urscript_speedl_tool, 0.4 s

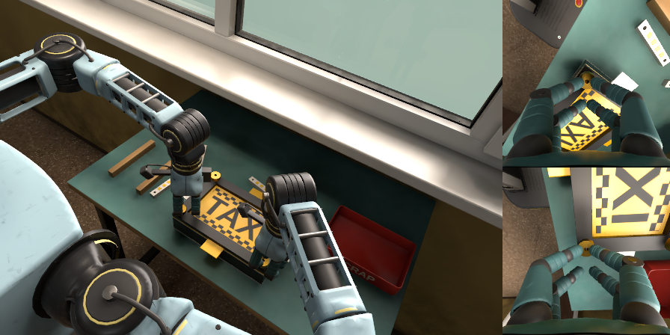R 104 647 361, 0 100 0, 57 0 82, 8, tips 19 -12 128, 19 12 129, -19 12 130, -19 -12 129. L -79 646 491, -1 100 0, -7 0 100, 8, tips 19 13 129, 19 -11 129, -19 -7 128, -19 8 128. Base. Camera 731, 7 72 69, 100 -10 0

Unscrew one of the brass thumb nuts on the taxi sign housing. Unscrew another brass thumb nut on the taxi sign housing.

speedl(in_tool([0.003, 0.020, -0.001, 0.01, 0.00, -1.11]), a=5) # right
rq_move(244) # right
set_thumb([0.000, 0.008, -0.002]) # right
set_index([0.000, -0.016, -0.007]) # right
set_middle([0.000, -0.013, -0.007]) # right
set_ring([0.000, 0.015, -0.006]) # right
speedl(in_tool([0.003, 0.024, -0.001, -0.01, 0.01, -1.15]), a=5) # left
rq_move(231) # left
set_thumb([0.000, 0.005, 0.001]) # left
set_index([0.000, -0.011, 0.003]) # left
set_middle([0.000, -0.013, 0.004]) # left
set_ring([0.000, 0.011, 0.004]) # left
set_base([0.000, 0.000, 0.000])
